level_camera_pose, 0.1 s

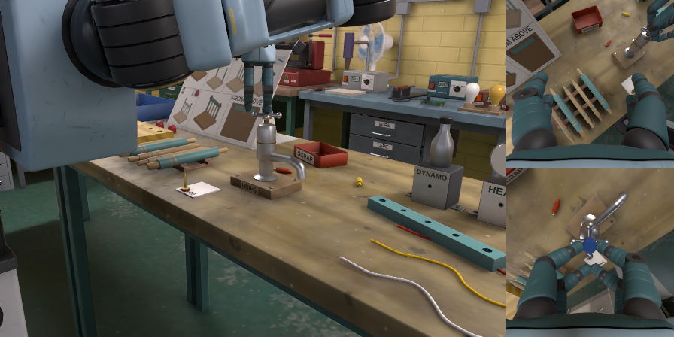R 11 138 868, 0 100 0, 2 0 -100, 13, tips 19 -15 131, 19 15 131, -19 8 128, -19 -5 128. L -163 60 1028, 59 81 5, 9 0 -100, 112, tips 19 66 131, 19 -66 131, -19 -66 131, -19 66 131. Base. Camera 1174, 0 30 95, 100 -1 0
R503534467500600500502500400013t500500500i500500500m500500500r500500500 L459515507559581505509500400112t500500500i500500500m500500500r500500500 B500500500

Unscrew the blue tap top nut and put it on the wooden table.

R504534464500600500563500423000t500509496i500487495m500494497r500506497
